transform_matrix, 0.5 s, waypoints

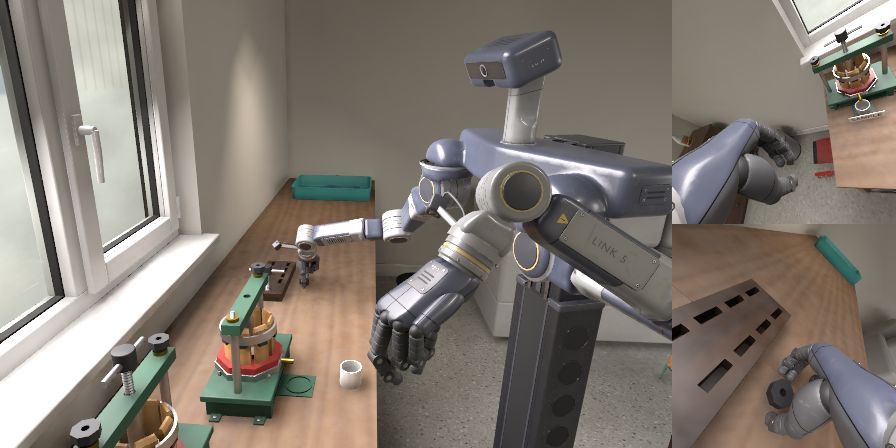R 370 -691 19, 0 0 -100, -19 -98 0, 51, tips 15 14 125, 24 80 125, 6 80 125, -10 40 66, -21 39 59. L 396 379 404, 0 0 -100, -98 -17 0, 16, tips 15 -31 125, 24 -63 125, 6 -63 125, -10 -41 66, -21 -39 60. Base. Camera 576 818 735, -20 -93 -31, -98 21 1
right matrix: 0.982 -0.186 0.001 0.370 -0.186 -0.982 -0.001 -0.691 0.002 0.001 -1.000 0.019; gripper: 0.051; thumb: 0.015 0.014 0.125; index: 0.024 0.080 0.125; middle: 0.006 0.080 0.125; ring: -0.010 0.040 0.066; little: -0.021 0.039 0.059
left matrix: 0.174 -0.985 0.003 0.396 -0.985 -0.174 0.002 0.379 -0.002 -0.003 -1.000 0.404; gripper: 0.016; thumb: 0.015 -0.031 0.125; index: 0.024 -0.063 0.125; middle: 0.006 -0.063 0.125; ring: -0.010 -0.041 0.066; little: -0.021 -0.039 0.060
base: 0.000 0.000 0.000

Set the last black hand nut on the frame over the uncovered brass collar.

right matrix: 0.984 -0.178 0.002 0.369 -0.178 -0.984 -0.001 -0.691 0.003 0.000 -1.000 0.019; gripper: 0.035; thumb: 0.015 0.022 0.125; index: 0.024 0.070 0.126; middle: 0.006 0.071 0.125
left matrix: 0.178 -0.984 0.002 0.396 -0.984 -0.178 0.000 0.380 0.000 -0.002 -1.000 0.404; thumb: 0.015 -0.032 0.125; little: -0.021 -0.039 0.059
base: 0.000 -0.001 0.000
